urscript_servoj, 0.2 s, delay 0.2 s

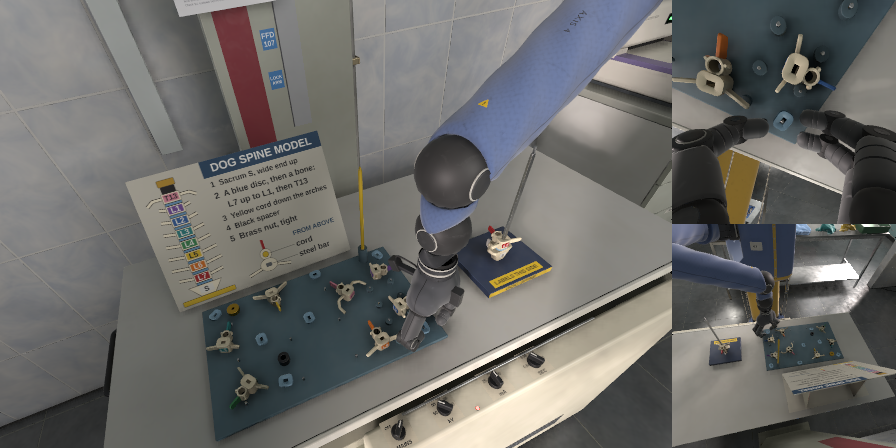R joints 111 26 -121 134 -62 -1 -98, 518 -80 20, 0 0 -100, 35 -94 0, 34, tips 0 -29 158, 15 27 160, -15 27 160. Torso joints 653. Base. Camera 264 183 616, 69 -27 -67, -44 -89 -9
servoj([1.9297, 0.4477, -2.1149, 2.3334, -1.0804, -0.0154, -1.7098])
rq_move(198)
set_thumb([0.000, -0.029, 0.158])
set_index([0.015, 0.027, 0.160])
set_middle([-0.015, 0.027, 0.160])
set_torso([0.653])
set_base([0.000, 0.000, 0.0000])

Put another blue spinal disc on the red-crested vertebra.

servoj([1.9232, 0.4469, -2.1179, 2.3304, -1.0790, -0.0243, -1.7123])
rq_move(208)
set_thumb([0.000, -0.024, 0.158])
set_index([0.015, 0.022, 0.160])
set_middle([-0.015, 0.022, 0.160])
set_base([0.000, 0.000, -0.0002])
